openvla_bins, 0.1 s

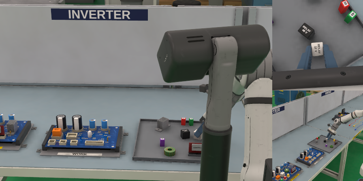R 228 148 1594, -44 68 59, 54 -33 78, 23. Camera 1578, 0 -92 -38

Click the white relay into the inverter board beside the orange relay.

128 126 127 128 128 128 0
